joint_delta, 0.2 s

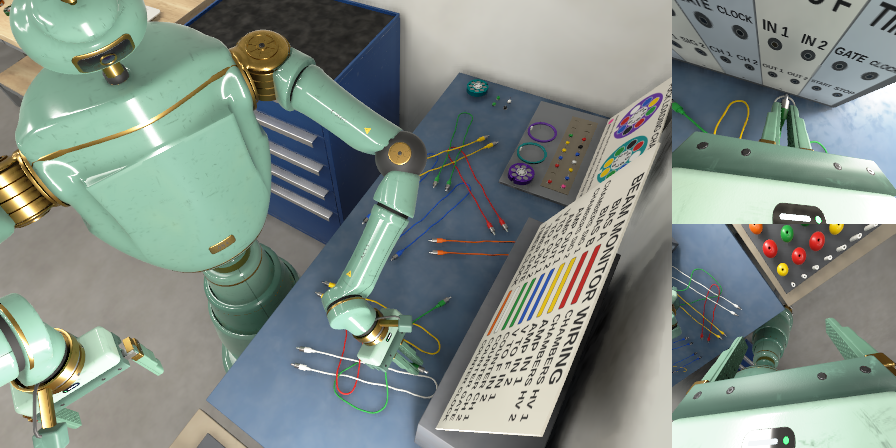R joints 120 48 -100 109 -108 115 -159, 419 -224 406, 0 0 -100, 0 -100 0, 110. L joints 78 24 -115 86 56 -85 -40, 560 196 87, 60 32 -74, 45 -89 -1, 11. Torso joints 427. Base. Camera 746 5 993, -52 23 -82, 55 83 -11

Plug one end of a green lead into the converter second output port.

L490492490454452586432489 B500500500
